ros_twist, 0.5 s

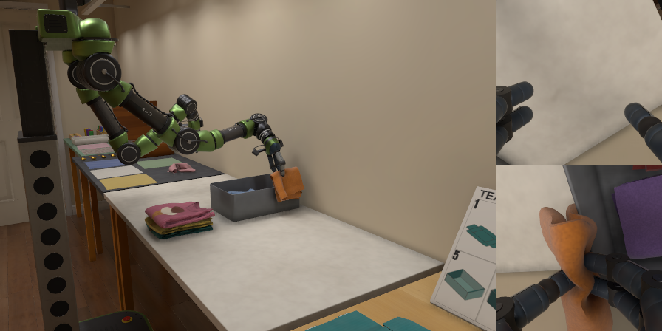R 728 -298 158, 16 -35 -92, 18 93 -32, 4, tips 0 -9 141, 12 11 144, -12 12 145. L 579 238 207, 9 4 -100, 64 76 8, 79, tips 0 49 146, 12 -47 147, -12 -48 146. Base. Camera -122 -1659 538, 45 87 -21, 89 -46 -3

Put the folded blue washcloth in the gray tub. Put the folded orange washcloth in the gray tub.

right_twist: {linear: {x: 0.000, y: 0.065, z: -0.034}, angular: {x: -0.03, y: 0.01, z: -0.02}}
right_gripper: {position: 0.000}
right_thumb: {thumb_x: 0.000, thumb_y: 0.000, thumb_z: 0.000}
right_index: {index_x: 0.000, index_y: 0.000, index_z: 0.000}
right_middle: {middle_x: 0.000, middle_y: 0.000, middle_z: 0.000}
left_twist: {linear: {x: 0.000, y: 0.000, z: 0.000}, angular: {x: 0.00, y: 0.00, z: 0.00}}
left_gripper: {position: 0.079}
left_thumb: {thumb_x: 0.000, thumb_y: 0.000, thumb_z: 0.000}
left_index: {index_x: 0.000, index_y: 0.000, index_z: 0.000}
left_middle: {middle_x: 0.000, middle_y: 0.000, middle_z: 0.000}
cmd_vel: {linear: {x: 0.000, y: 0.000}, angular: {z: 0.000}}
